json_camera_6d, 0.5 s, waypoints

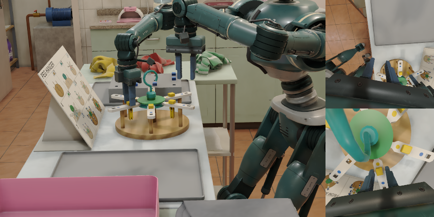R -116 -26 1903, 5 95 32, 52 25 -82, 30. L 72 -102 1660, 3 95 32, -95 -7 29, 30. Base. Camera 697, -3 -95 -32
{"right": {"position": [-0.116, -0.026, 1.903], "rotation": [0.855, -0.203, 0.477, 0.516, 0.250, -0.819], "gripper": 0.030}, "left": {"position": [0.072, -0.102, 1.660], "rotation": [-0.300, 0.314, -0.901, -0.953, -0.070, 0.293], "gripper": 0.030}, "base": [0.000, 0.000, 0.000]}

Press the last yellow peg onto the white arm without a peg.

{"right": {"position": [-0.116, -0.040, 1.899], "rotation": [0.855, -0.207, 0.476, 0.516, 0.251, -0.819], "gripper": 0.032}, "left": {"position": [0.072, -0.102, 1.660], "rotation": [-0.302, 0.314, -0.900, -0.953, -0.070, 0.295], "gripper": 0.030}, "base": [0.000, 0.000, 0.000]}
